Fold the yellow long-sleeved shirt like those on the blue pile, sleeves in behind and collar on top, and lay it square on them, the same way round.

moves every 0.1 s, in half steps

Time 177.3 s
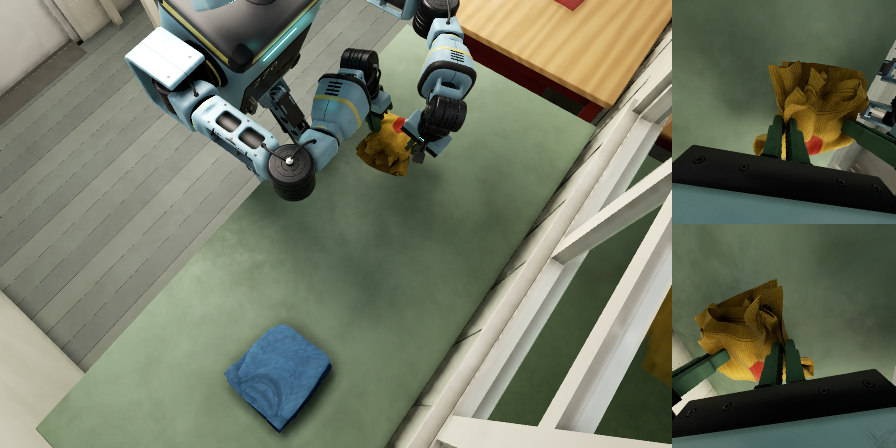C568 R516758422522596484423527558006e468708363 L538758407478596517424472558007e551712475

R502462501 L501462503e502464501
R502466501 L502466501e502466501
R502466501 L500468500e502464501
R499468502 L500468500
R500470500 L502468501
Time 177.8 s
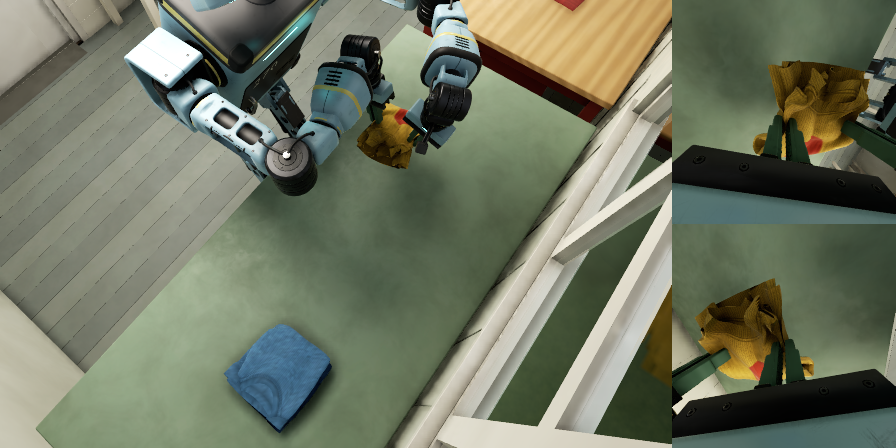C568 R516749423522596484423527558006e468703363 L538749407478596517424472558007e551703475

R500476500 L502476501
R502480501 L500480500
L498488499
R500498500 L500496500
hold
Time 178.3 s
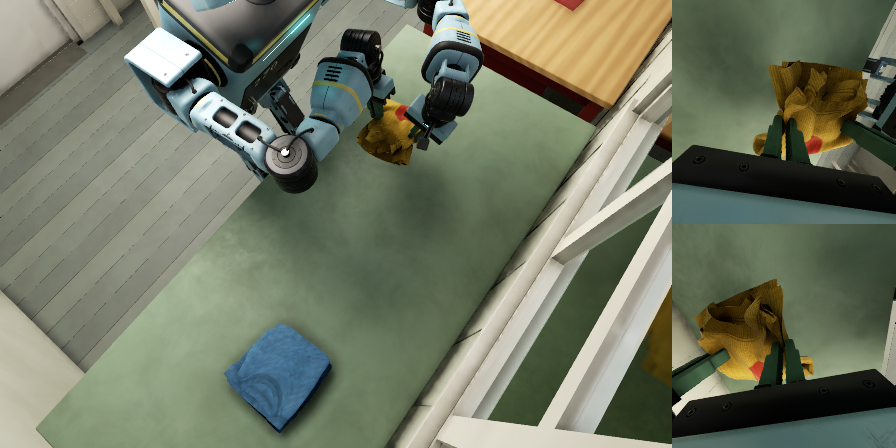C568 R517745423522596484423527558006e468701363 L538746407478596517424472558007e551701475

hold
hold
hold
hold
hold
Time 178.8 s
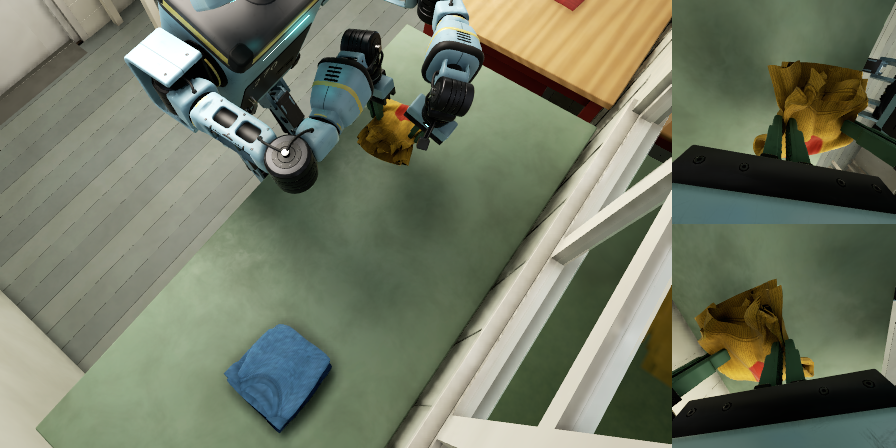C568 R517745423522596484423527558006e468701363 L538746407478596517424472558007e551701475

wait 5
B500499500
B500496500
B501494500
B501492500
B501489500
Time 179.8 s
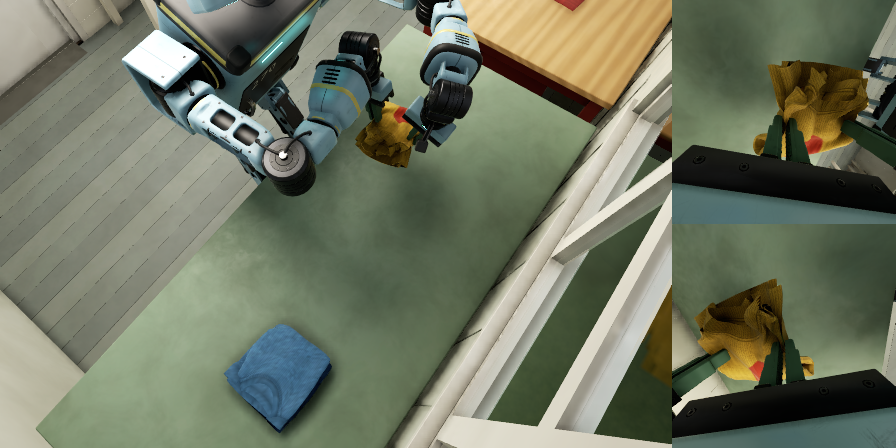C568 R515745421522596484423527558006e467701361 L537746405478596517424472558007e550701473

B502487500
R498498499 B502485501
B502483501
B502481500
B502479500
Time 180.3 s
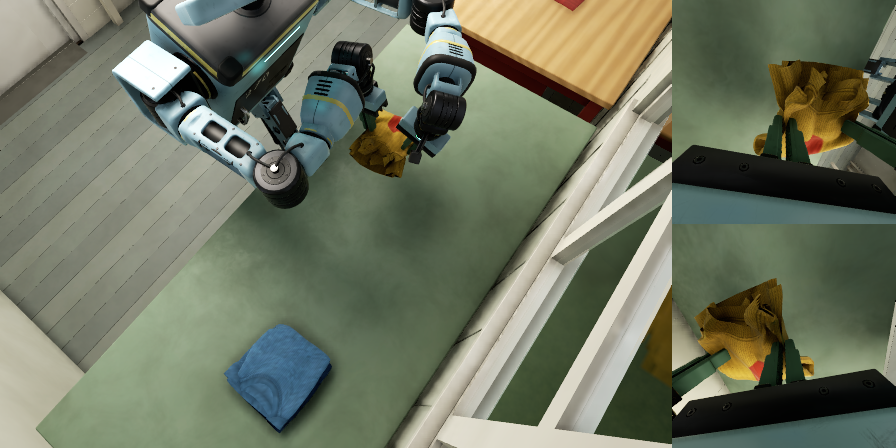C568 R511745413522596484423527558006e463701354 L533746398478596517424472558007e546701465

B502477500
B503475500
B503474501
B503472501
B504471500
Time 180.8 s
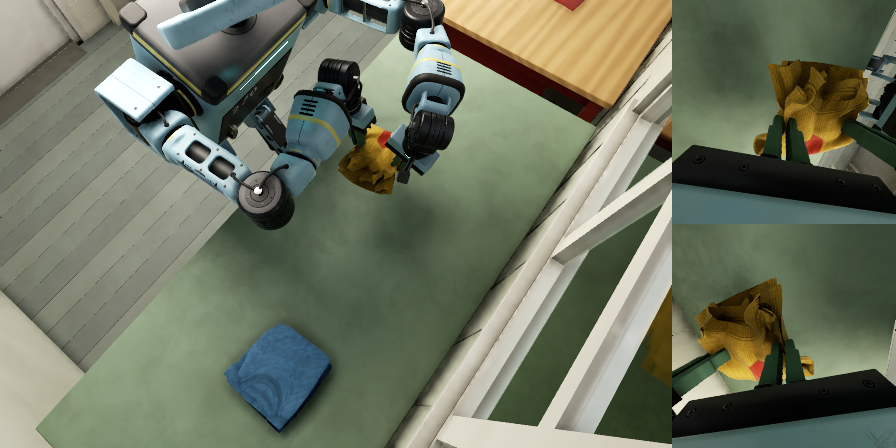C568 R504745401522596484423527558006e456701342 L526746386478596517423472558007e538701454

B504469500
B504467501
B504466501
B504465500
B504464500
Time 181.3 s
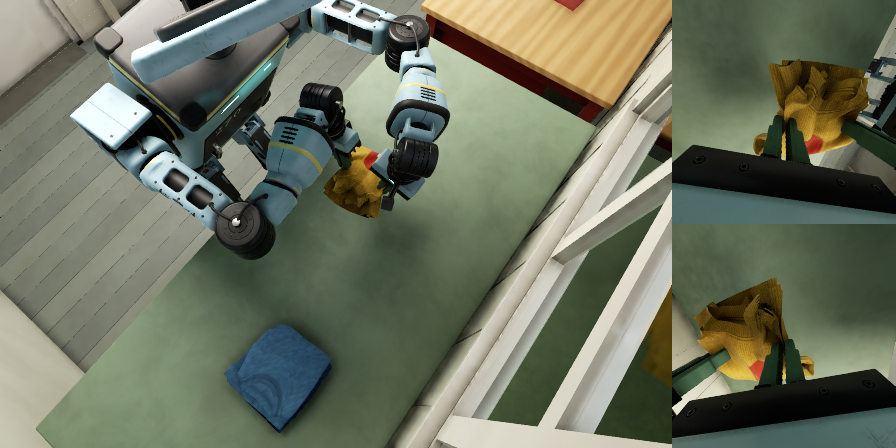C568 R495745385522596484423527558006e447701326 L516746370478596517423472558007e529701438

B504463501
B504463501
B504462501
B504461500
B505461500
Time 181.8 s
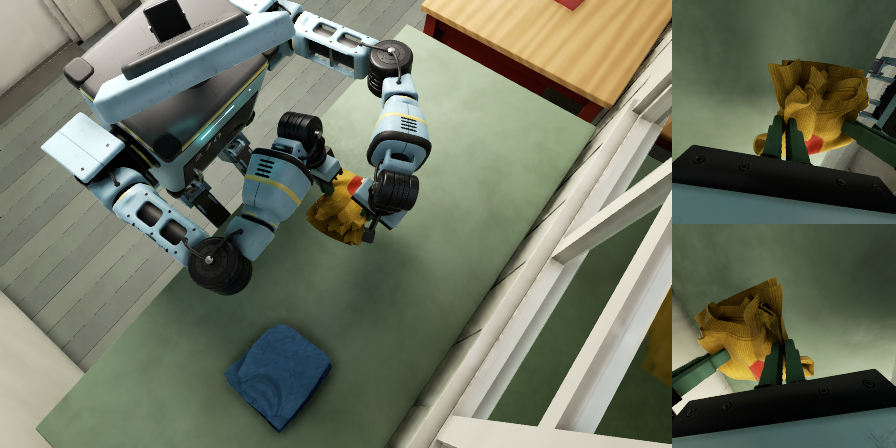C568 R484745367522596484423527558006e436701308 L506746352478596516423472558007e519701420

B505461501
B505460501
B504460501
B504460500
B504460500
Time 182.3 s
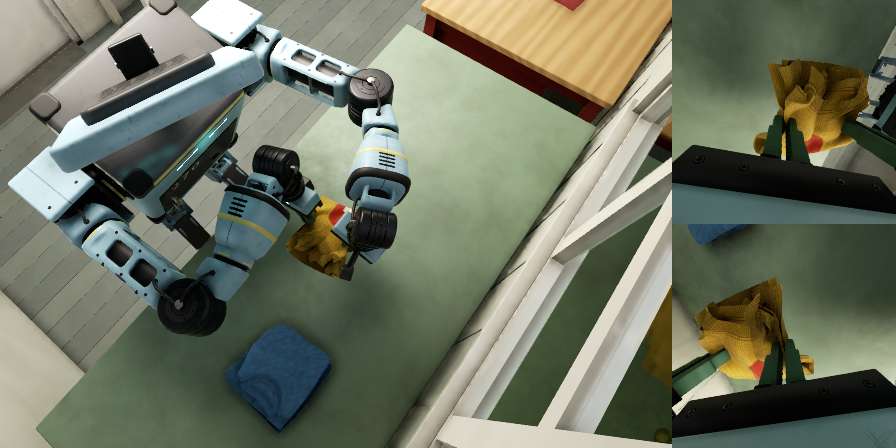C568 R473745348522596484423527558006e425701289 L495746333478596516423472558007e507701401

B505461501
B505462501
B504462501
B504463501
B504464500
